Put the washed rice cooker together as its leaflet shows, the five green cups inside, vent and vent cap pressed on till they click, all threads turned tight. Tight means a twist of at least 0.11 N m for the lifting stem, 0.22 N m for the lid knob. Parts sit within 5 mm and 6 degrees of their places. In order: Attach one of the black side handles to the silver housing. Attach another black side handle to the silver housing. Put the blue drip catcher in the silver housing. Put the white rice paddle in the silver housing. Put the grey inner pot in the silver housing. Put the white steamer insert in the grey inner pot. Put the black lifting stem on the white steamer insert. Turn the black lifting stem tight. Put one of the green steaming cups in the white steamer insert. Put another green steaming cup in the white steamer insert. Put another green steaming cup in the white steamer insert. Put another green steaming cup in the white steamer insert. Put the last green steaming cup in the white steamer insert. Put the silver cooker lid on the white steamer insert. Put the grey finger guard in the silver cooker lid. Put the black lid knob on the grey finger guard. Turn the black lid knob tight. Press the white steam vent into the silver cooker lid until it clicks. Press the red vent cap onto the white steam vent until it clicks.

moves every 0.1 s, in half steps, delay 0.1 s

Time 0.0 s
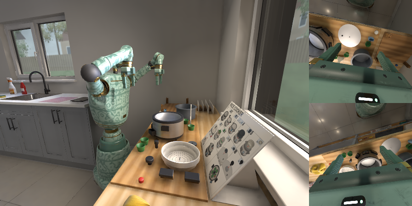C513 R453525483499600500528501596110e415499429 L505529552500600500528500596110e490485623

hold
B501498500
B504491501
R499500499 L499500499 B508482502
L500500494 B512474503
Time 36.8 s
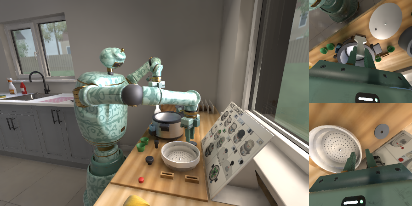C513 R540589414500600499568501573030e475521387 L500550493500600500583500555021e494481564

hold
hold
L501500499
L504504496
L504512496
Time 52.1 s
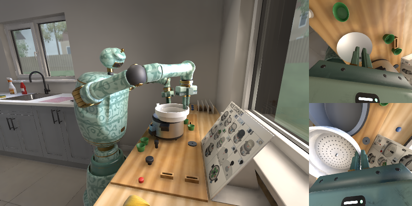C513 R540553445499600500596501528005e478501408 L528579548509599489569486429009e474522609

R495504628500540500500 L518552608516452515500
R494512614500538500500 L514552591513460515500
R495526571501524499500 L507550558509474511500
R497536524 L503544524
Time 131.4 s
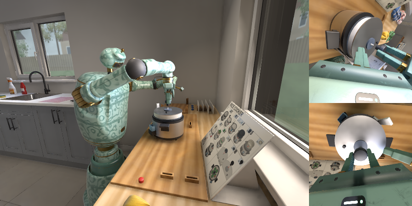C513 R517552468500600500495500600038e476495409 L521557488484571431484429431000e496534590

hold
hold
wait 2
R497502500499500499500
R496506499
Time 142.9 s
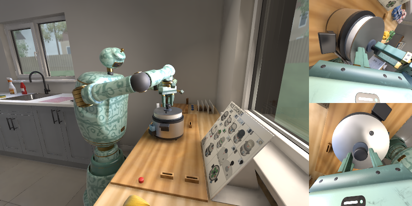C513 R517557469500600499428499431050e480509407 L520561484484570430484428432000e498536587

R501498499500384500500
R501500499500384500500
R500500500500382500500
R500500500500382500500
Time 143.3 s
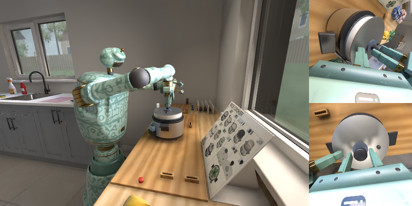C513 R517557468500600499495499400050e479505407 L520561484484570430484428432000e498536587

R500498500500384500500e497492500
R500500500500384500500
R500500500500384500500
R501500499499384501500
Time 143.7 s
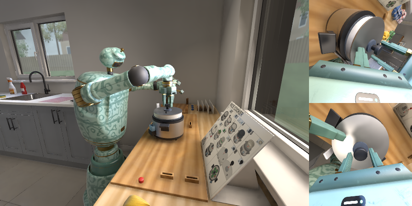C513 R516557468500600499573499432050e479503408 L520561484484570430484428432000e498536587

R501500501499384501500
R500500500500384500500
R500498500500384500500
R501500499500384500500
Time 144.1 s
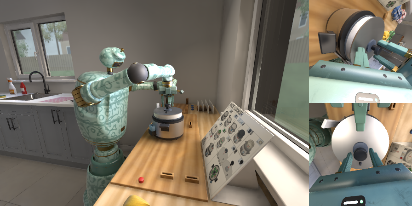C513 R516557468500600499598500522050e478499408 L520561484484570430484428432000e498536587

R501500499500384500500
R500500500499400501476
R500500500499480501500
R501502501500566500500
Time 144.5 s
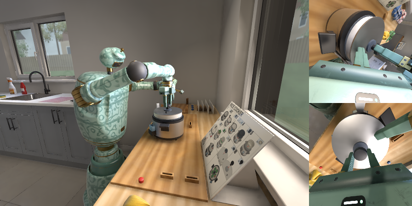C513 R517557468500600498566501575038e477498409 L520561484484570430484428432000e498536587

R500504500500608500500e505516494
R501504501500616500500
R501504501503620500500
R501504501501618499500
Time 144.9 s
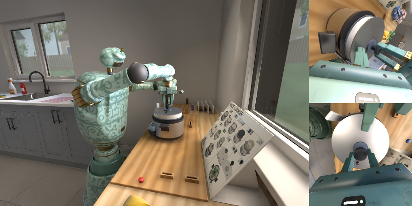C513 R517557468500600498600500508038e478500408 L520561484484570430484428432000e498536587

R501504501501618499500
R501504501501618499500
R503504500501618499500
R503504500501618499500
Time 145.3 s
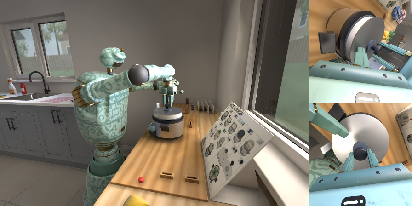C513 R516557468500600499570499429038e478502408 L520561484484570430484428432000e498536587

R503504500500618500500e507524498
R503504500500618500500
R503504500500618497500
R503504500500618497500
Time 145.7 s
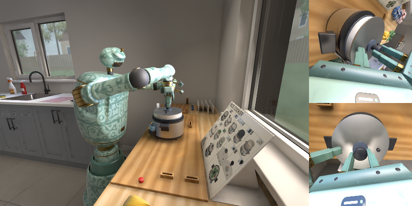C513 R516557468500600499481499402038e480506407 L520561484484570430484428432000e498536587

R503504500500618500500
R503504500500618500500
R503504500501618499500
R503504500501618499500
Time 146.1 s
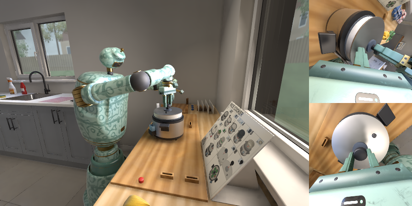C513 R516557469500600499419499442038e480509407 L520561484484570430484428432000e498536587

R503504500501618499500
R503504500500618497500e506530500
R501504499500620497500
R501504499500620497500
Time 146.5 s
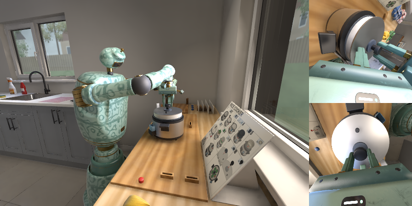C513 R516557469499600499406500535038e482515408 L520561484484570430484428432000e498536587

R501504499500618497500
R503504500500610497500
R503504500500570497500
R500504500499526499500
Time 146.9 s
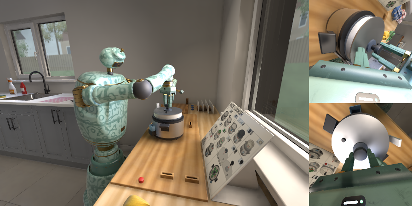C513 R517557469500600499451501587038e482518408 L520561484484570430484428432000e498536587

hold
hold
R501502499499452499512
R501502499499404499500
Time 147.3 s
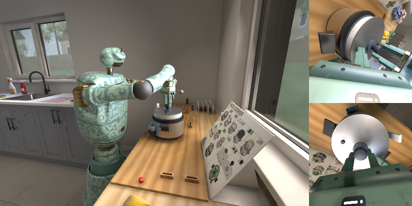C513 R517558469500600499452501588044e482519408 L520561484484570430484428432000e498536587

R500500500499384499500
R500498500499384501500
R500496500499384501500e496480499
R501498501500384500500
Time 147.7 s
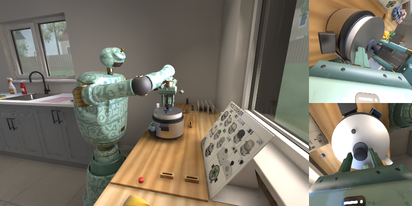C513 R517558469500600499402500522050e481514407 L520561484484570430484428432000e498536587

R501500499500384500500
R501500499500384500500
R500500500500384500500
R500500500500384500500
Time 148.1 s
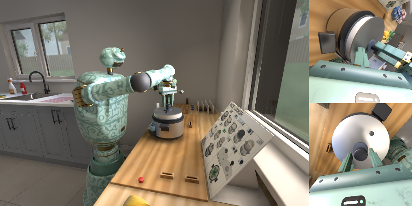C513 R517558468500600499421499439050e481510407 L520561484484570430484428432000e498536587

R500498500500384500500
R500500500500384500500
R501500501500384500500
R501500501500384500500
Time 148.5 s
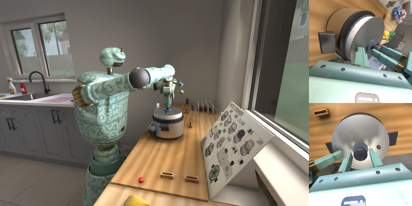C513 R517558468500600499495499400050e479506407 L520561484484570430484428432000e498536587

R500500500500384500500
R500500500500384500500e499494501
R501500499499384499500
R501500499500382500500
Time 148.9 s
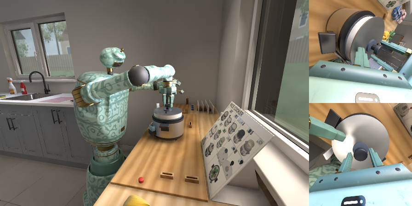C513 R517558468500600499580499440050e479502408 L520561484484570430484428432000e498536587

R500498500499384501500
R500500500499384501500
R500500500500384500500
R501500499500384500500
